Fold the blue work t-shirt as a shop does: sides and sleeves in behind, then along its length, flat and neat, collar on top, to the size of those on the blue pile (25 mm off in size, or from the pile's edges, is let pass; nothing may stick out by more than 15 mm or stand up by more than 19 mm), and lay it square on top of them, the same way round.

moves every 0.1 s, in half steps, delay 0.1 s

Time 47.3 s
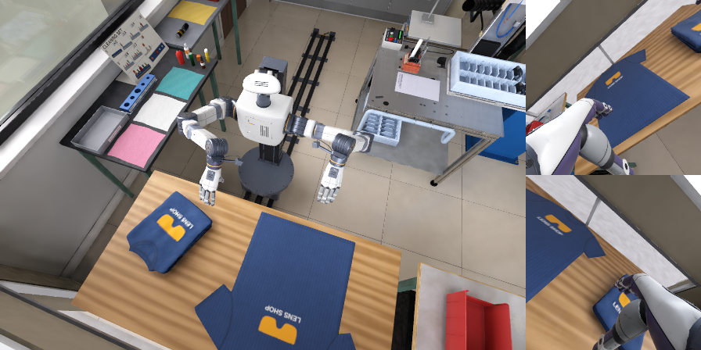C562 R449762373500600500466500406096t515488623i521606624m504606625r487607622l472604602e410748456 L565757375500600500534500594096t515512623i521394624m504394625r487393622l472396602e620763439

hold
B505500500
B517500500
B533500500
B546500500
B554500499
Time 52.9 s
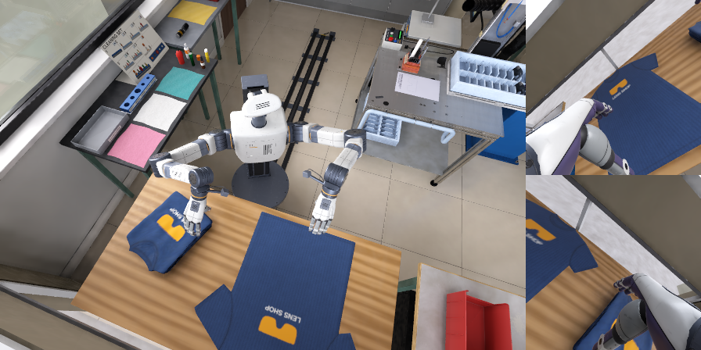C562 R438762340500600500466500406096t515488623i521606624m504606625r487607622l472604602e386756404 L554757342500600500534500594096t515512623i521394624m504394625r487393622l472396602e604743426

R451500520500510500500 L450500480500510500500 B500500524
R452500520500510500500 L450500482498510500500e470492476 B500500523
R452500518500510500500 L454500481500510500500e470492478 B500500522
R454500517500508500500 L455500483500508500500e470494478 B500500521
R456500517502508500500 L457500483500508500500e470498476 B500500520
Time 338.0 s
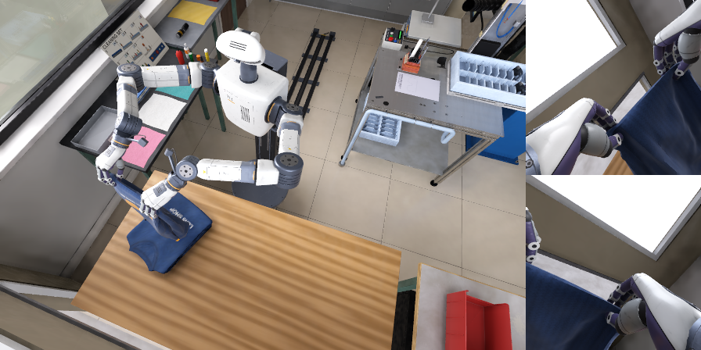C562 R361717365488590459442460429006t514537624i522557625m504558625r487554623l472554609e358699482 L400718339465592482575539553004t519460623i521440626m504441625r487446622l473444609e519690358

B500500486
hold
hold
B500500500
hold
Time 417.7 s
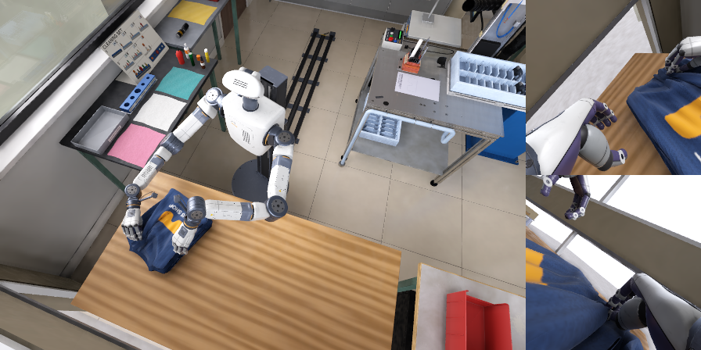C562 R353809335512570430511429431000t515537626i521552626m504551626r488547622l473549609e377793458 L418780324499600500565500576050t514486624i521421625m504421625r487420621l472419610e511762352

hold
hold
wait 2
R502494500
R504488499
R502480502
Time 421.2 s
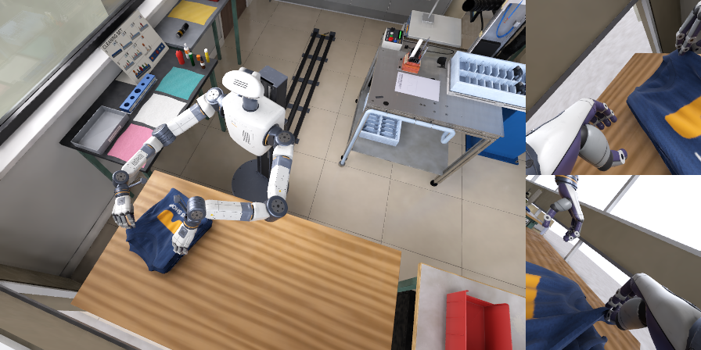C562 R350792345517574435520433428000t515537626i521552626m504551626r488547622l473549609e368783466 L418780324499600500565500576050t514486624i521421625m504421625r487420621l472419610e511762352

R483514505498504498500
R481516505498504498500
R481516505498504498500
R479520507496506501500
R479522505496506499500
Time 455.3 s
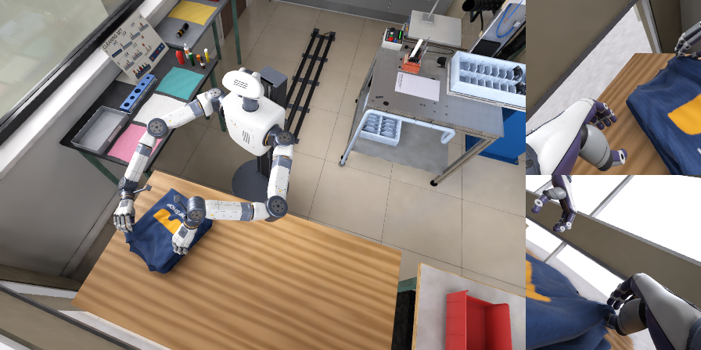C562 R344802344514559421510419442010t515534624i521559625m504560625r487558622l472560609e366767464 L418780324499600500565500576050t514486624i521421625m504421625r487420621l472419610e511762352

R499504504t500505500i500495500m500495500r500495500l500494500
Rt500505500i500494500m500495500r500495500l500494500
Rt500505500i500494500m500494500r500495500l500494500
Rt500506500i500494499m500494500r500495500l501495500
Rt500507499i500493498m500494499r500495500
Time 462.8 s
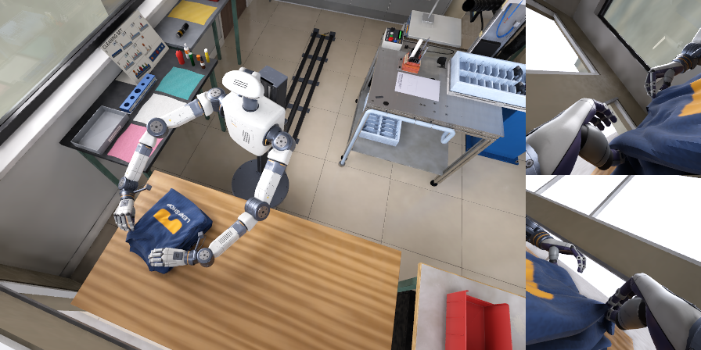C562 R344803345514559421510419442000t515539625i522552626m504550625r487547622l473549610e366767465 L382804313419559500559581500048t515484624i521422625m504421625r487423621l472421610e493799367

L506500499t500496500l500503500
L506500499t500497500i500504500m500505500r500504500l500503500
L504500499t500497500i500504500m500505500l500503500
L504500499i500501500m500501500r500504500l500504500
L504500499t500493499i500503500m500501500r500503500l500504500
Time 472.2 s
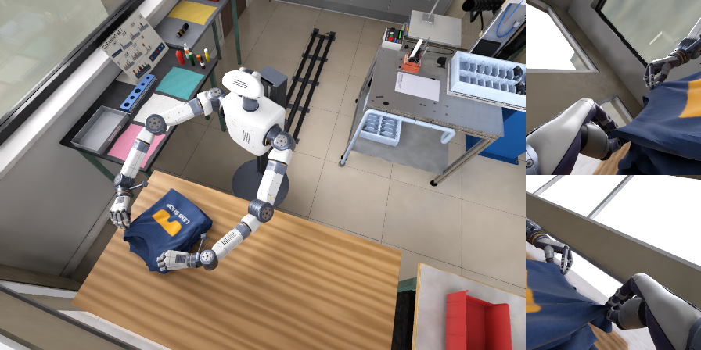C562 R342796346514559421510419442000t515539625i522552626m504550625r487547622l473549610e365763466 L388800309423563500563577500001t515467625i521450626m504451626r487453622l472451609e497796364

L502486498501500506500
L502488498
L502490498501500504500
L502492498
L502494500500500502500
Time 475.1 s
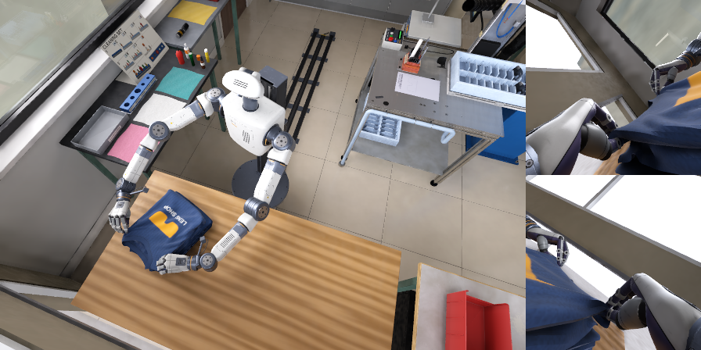C562 R337803342507559420506420441000t515539625i522552626m504550625r487547622l473549610e368770461 L386804306419559497559581502001t515466625i521450626m504451626r487453622l472451609e492796366

R500514502 L500514500
R501512504 L500512500
R501508504 L500508500
R500504502 L500506502
R500502500
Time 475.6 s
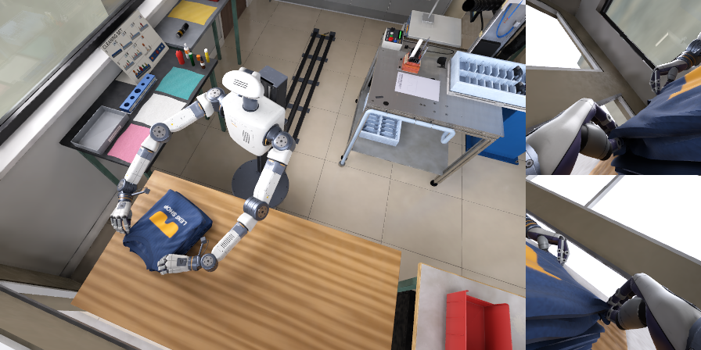C562 R337807343507559420506420441000t515539625i522552626m504550625r487547622l473549610e369772461 L386807306419559497559581502001t515466625i521450626m504451626r487453622l472451609e491797367

hold
hold
hold
R499498496t501515495m500498499r500501500l499501500 L498498500i499507497m500505498l500499500
R499498494t500509497i499496498m500501499r500504500l499505500 L496498501t500491498i500502499m500499499r500495500l499495501
R501498494t500499499i499504499m500508500r500510500l499509500 L494498501t500497499i500492501m500492499r500492500l500493500
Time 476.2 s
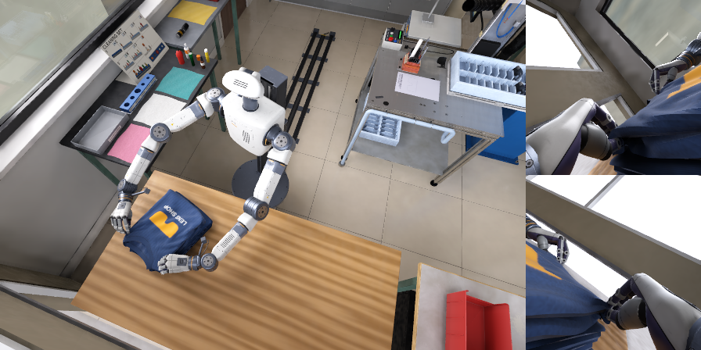C562 R337807343507559420506420441000t515539625i522552626m504550625r487547622l473549610e369772461 L386807307419559497559581502001t515466625i521450626m504451626r487453622l472451609e491797367

R499498494t500498499m500506500r500508500 L496498501t500499500i500492500m500490499r501493499l500490500
R499496496t500491500i499510499m500512501r500511500l500510500 L496496501t500504500i500489499m500489499r500489500l500489500
R501496496t500493500i500507500m500506501r500506500l500506500 L498496498i500493499m500493500l500492500
Rt500492500i500508500m500507500r500508500l500507500 L498496498t500506500i500494500m500494500r500491501l500493500
R500496498m500504500r500506500l500506500 L498496498t500505500i500496500m500496500r500493500l501494500
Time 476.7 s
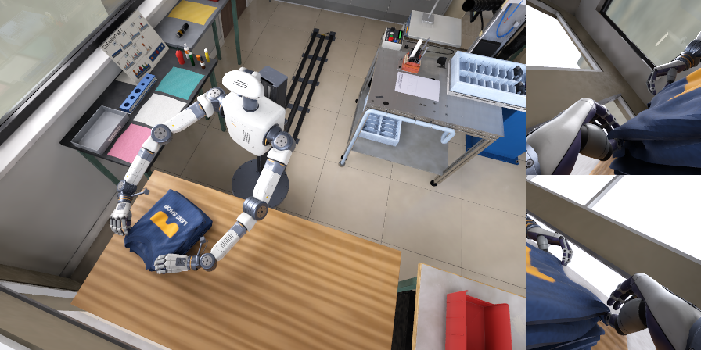C562 R338806341508559420506420441015t515532624i521562625m504562626r487561621l472562610e370773459 L385807306419559497559581502016t515468624i521437625m504437625r487439621l472437609e490796367

Rt500495500i500505500m500505500r500506500l501507500 L498496498t500505500i500496500m500496500l500494500
R500496500t500495500i500504500m500505500r500505500l501506500 L500496498t500505500i500495500m500496500r500495500l500495500
R498496500i500504500m500504500r500504500 L502496498
R496496503t500495500i500504500m500505500r500505500l500504500 L504496497t500504500i500496500m500496500r500496500l500496500
R495496505 L505494495t500503500r500497500
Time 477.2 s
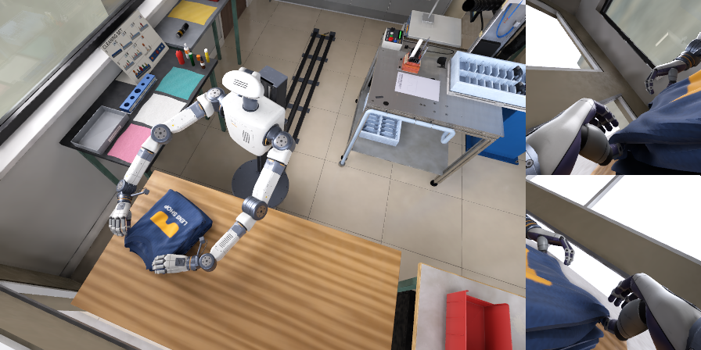C562 R337805341507559420506420441029t515525624i521569625m504569625r487569622l473571610e370772459 L385806306419559497559581502029t515475624i521431625m504431625r488431621l472429609e490795367

R493496509t500496500i500504500m500504500r500504500l500504500 L509496493t500504500i500496500m500496500r500496500l500496500e509492493
R490496512t500497500 L513496492
R488496514t500496500i500504500m500504500r500504500l500504500 L517496489t500505500i500496500m500496500r500496500l500496500
R486496514 L517494491
R484496517t500496500i500504500m500504500r500504500l500504500 L518494489t500504500i500496500m500496500r500496500l500496500
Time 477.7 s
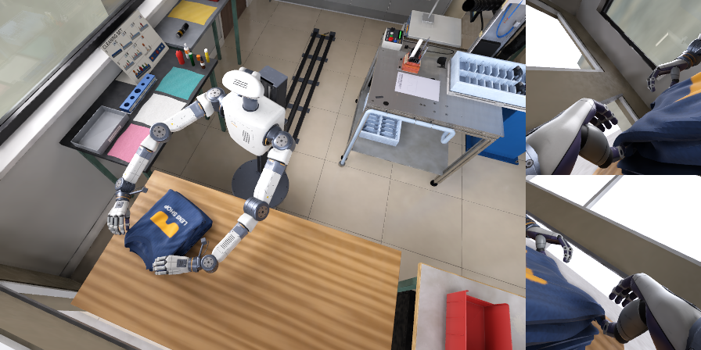C562 R335804343507559420506420441039t515520624i521574625m504574625r487574622l473576610e369771461 L387805304419559497559581502039t515480624i521426625m504426625r488426621l472424609e492794365

R485496519 L520496489t500503500
R485496519 L520496487
R492496515 L513496492
R500498514t500499500l500501500e489484518 L507496495m500499500r500499500
R509498519 L508494499502498498500
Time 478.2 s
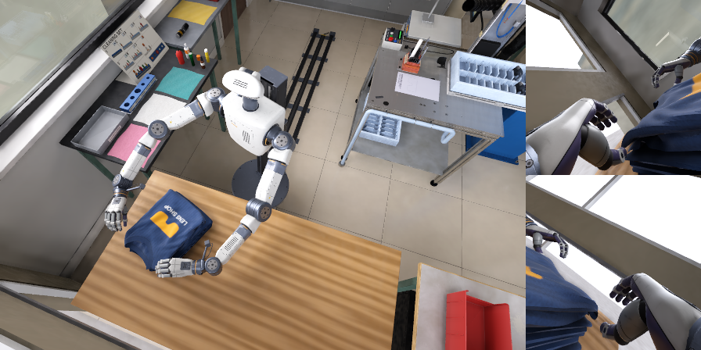C562 R332803348507559420506420441046t515516624i521578625m504578626r487578622l473580610e366770464 L392803301419559497559581502047t515484624i521422625m504423625r488422621l472420609e495794364

R513498528502500500500i500501500m500501500r500501500 L510492498501496496500t500501500i500499500l500499500
R520494539 L514488500501496494500
R524490547502500500500t500499500i500501500r500501500l500501500 L515484504501496492500t500501500i500499500m500499500r500499500l500498500
R529488554502500500500 L521480507500494490500
R533486555504500499500 L524478510500492490500
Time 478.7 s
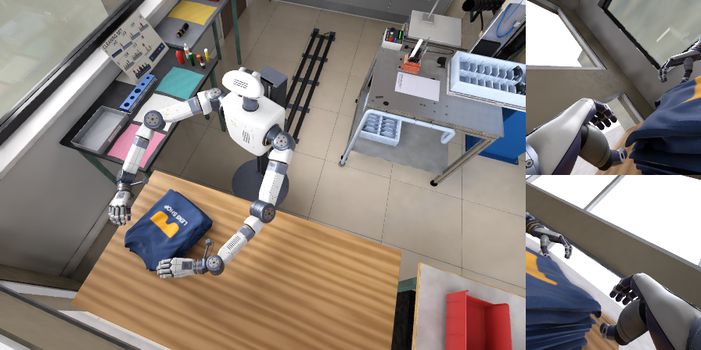C562 R336802356507560421506420440048t515516624i521578625m504579626r487579622l473581610e360764477 L395801301422562495562578504048t515485624i521422625m504422625r487421621l472419609e500796362

R535484557508500501500 L526474512502488486500
R537480555510502500500 L525472516503484481500
R539476553512506500500e488472575 L528468524505480479500e580452469
R540472550514510500500 L529466532506476477500e582432467
R539468544516510501500 L530468536508474476500e567434475
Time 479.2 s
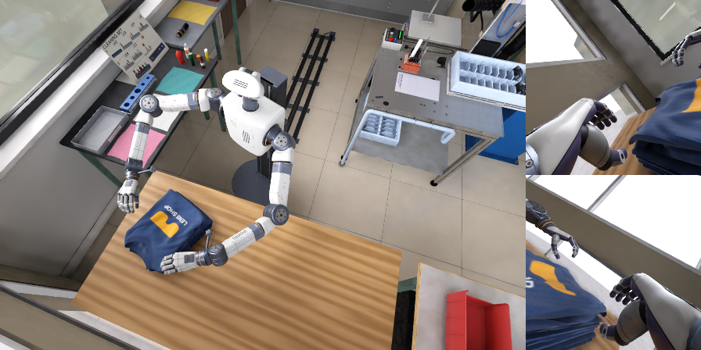C562 R344798370505566425504425434049t515515624i521579625m504579626r487579622l473581610e354759497 L401795305433573488572568514049t515485624i521421625m504421625r487421621l472418609e517792357

R534470537518510499500 L528470536508474476500e542452485
R522472523520512497500 L523474531510476476500
R514478510523516494500 L518478525510476476500
R508478501527522492500 L515480520513478480500
R506478499529526491500 L515480520513480482500
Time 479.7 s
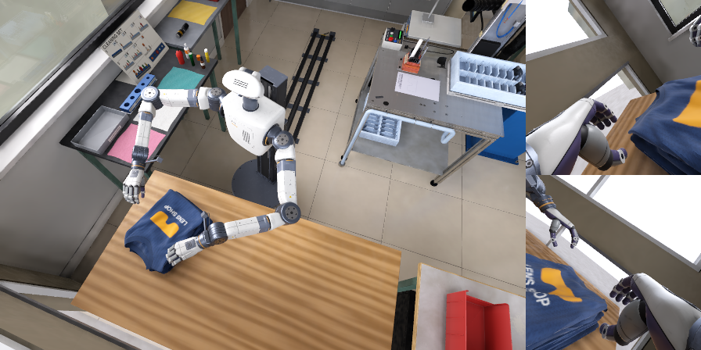C562 R352790378498579438493438422049t515515624i521579625m504579626r487579622l473581610e354760508 L409788313455587481579549536049t515485624i521421625m504421625r487421621l472418609e527779353

R504478499527526492500 L517480520513480482500
R502478498527526492500 L515480520513480482500
R502480498529528489500 L513484518513482482500
R502480498529528489500 L511484518513482482500
R501482496529526489500 L511486517513482480500
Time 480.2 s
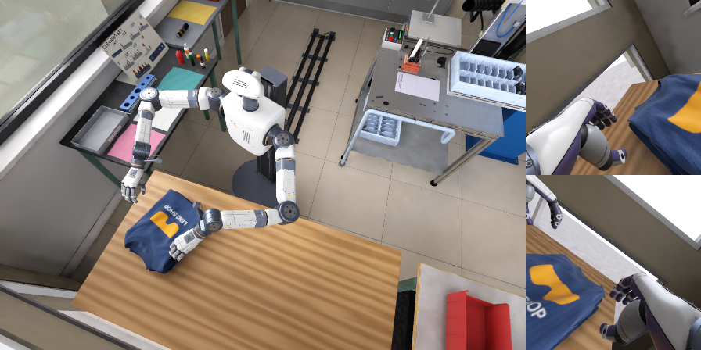C562 R352786379493591458472458414049t515515624i521579625m504579626r487579622l473581610e354756503 L414784318470594484578533553049t515485624i521421625m504421625r487421621l472418609e524774352

R501482496529526489500e512454449 L509486517513480480500
R501484496529526491500 L506488515513482482500
R501484496527526492500 L506490513513482482500
R501488496527526492500 L506492511513482482500
R499490496523522492500 L504494510512484484500
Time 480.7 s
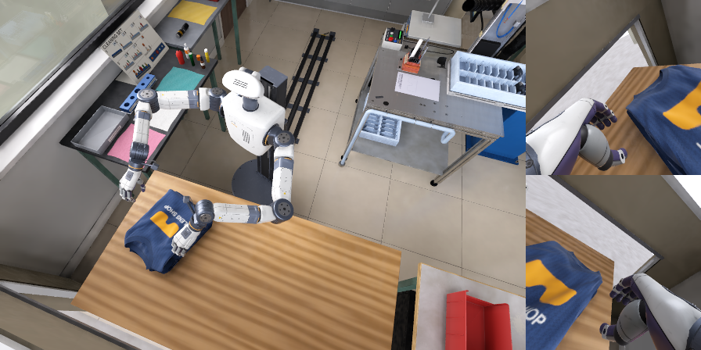C562 R353782379495598483449483416049t515515624i521579625m504579626r487579622l473581610e357746490 L417781322488599492572514568049t515485624i521421625m504421625r487421621l472418609e517767352

R499492496519518493500 L501496506508488489500
R500494498515514496500 L501498504507490491500
R500496498510508498500 L500498502505494493500
R500498500506506499500 L500500502503496495500
hold
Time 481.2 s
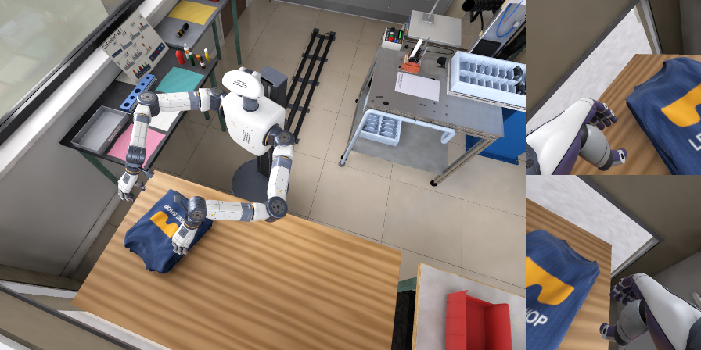C562 R353780379499600499436499423049t515515624i521579625m504579626r487579622l473581610e361741481 L418780324499600500565501576049t515485624i521421625m504421625r487421621l472418609e511763353

hold
hold
R505498507500498500500t500499500i500501500m500501500r500501500l500501499 L507498509500502500500t500501500i500499500r500499500
R515498518500496500500t500498500i500502500m500502500r500502500l500502499 L515498518500504500500t500502500i500498500m500498500r500498500l500499500
R530494536500494500500 L530494534500506500500
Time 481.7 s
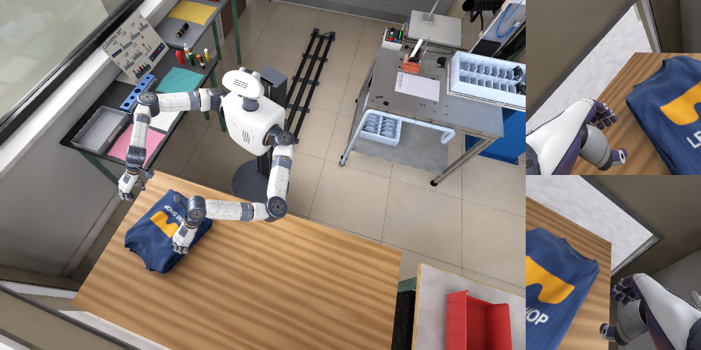C562 R353780380500600501436500423050t515515624i521579625m504579626r487580621l473582609e361741481 L418780325500600500565500576050t515485624i521421625m504421625r487420621l472418609e511763353

R542492548500494500500t500497500i500502500m500502500r500502500l500502500 L540492548500506500500t500502500i500498500m500498500r500498500l501498500
R547490555500492500500e490490550 L548490557500508500500e550500496
R548490557500492500500t501498500i500502500m500502500r500502500l500502500e492488550 L550490559500508500500t500503500i500498500m500498500r500498500l500498500e550498496
R550490559502490498500i500502500 L550492559500508500500t500502500e550498498
R550490559502490498500t500498500i500503500m500502500r500503500l500502500 L548492557502510500500t500503500i500498500m500498500r500498500l500498500
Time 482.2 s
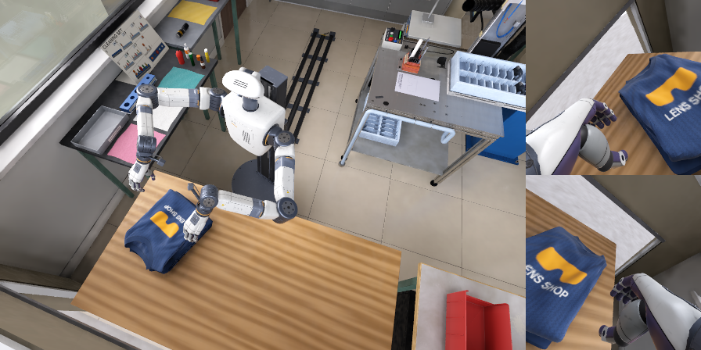C562 R364778393499600500441499420056t515512624i521582625m504582625r487582621l473585609e358740492 L429778338499600499569501572056t515489624i521418625m503418625r487417621l472415609e521764351

R550492559502492500500t500498500i500502500m500502500 L548492557502510498500i500498500
R548492557500492500500t500497500i500502500m500502500r500502500l500502500 L550492557502508498500t500502500i500498500m501498500r500498500l500498500
R547490555500490500500t500498500m500502500 L548490557500508500500i500498500
R545492554502492498500i500501500r500501500 L545492554502508500500m500498500r500498500l500499500
R535494541502494498500 L535494543502508500500
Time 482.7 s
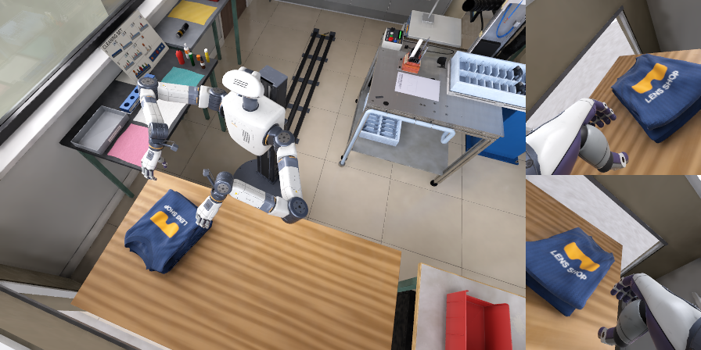C562 R377776407499600500447499415061t515509624i521585625m504585625r487585621l473588609e357739503 L441776353499600499575501566061t515491624i521415625m504415625r487415621l472412609e532764352

R522496527502496500500 L522496527
R510498513 L510498513
hold
hold
hold
Lt505498501i500496500m500499500
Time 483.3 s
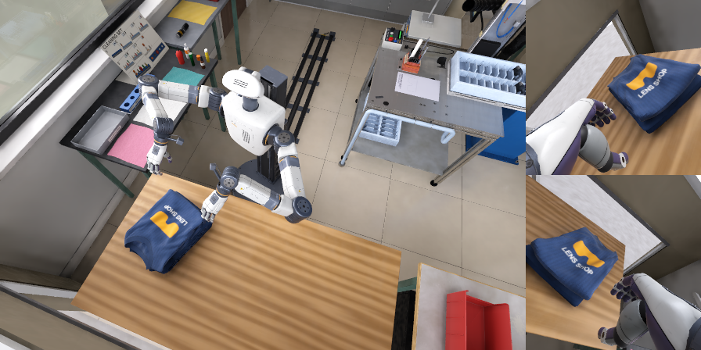C562 R381775412499600501449500414062t515508624i521585625m504585625r487586621l473588609e357739507 L446775358500600500576500565062t515491624i521415625m504415625r487414621l472412609e536764352

Lt531482499i501484498m500488502r500496500l500499500
Lt552458486i503461487m500472501r499480499l497493498
Lt549436468i505453477m500451490r497460491l493481491
Lt518429455i504462476m501452481r496454482l491475484
Lt487443462m501465478r496465479l492477483
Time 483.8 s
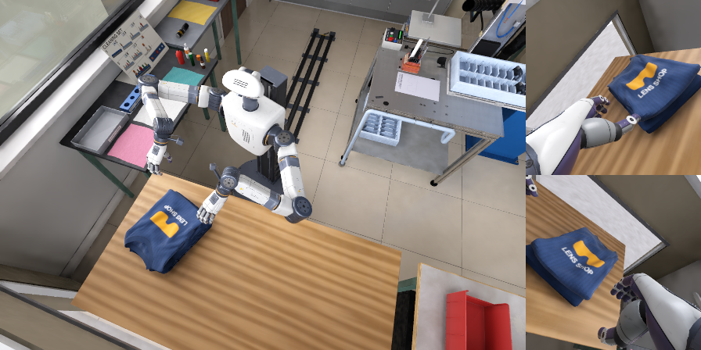C562 R381775412499600501449500414062t515508624i521585625m504585625r487586621l473588609e357739507 L446775358500600500576500564054t573441604i525370609m504373622r485383617l467399604e536764352

Lt485470478i501492492l494483484
Lt493489491m500492492r499492492
Lt495496498
Rt505502501i500504500m500501500 Lt495498500
Rt530518499i501516498m500511501r500505500l500501500
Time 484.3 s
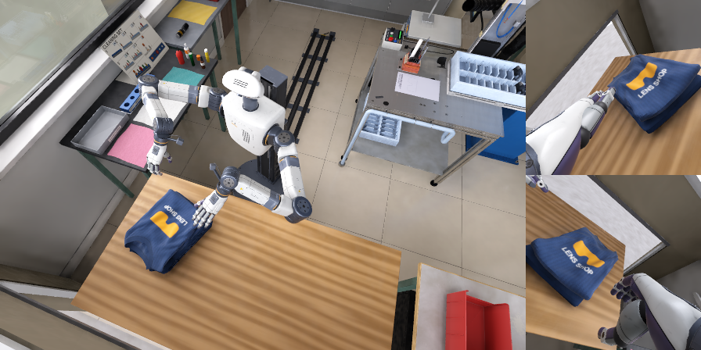C562 R381775412499600501449500414062t515508624i521585625m504585625r487586621l473588609e357739507 L446775358500600500576500564030t559397574i527357597m504347602r482355598l460377585e536764352

Rt551543486i503539488m500534498r499516499l497508498
Rt549564468i505547477m500554486r497538492l493516493
Rt518571455i504534480m500548481r496545484l490527482
Rt488558461i502516487m501528483r497535482l491526480
Rt485531478i501509491m501511491r499516489
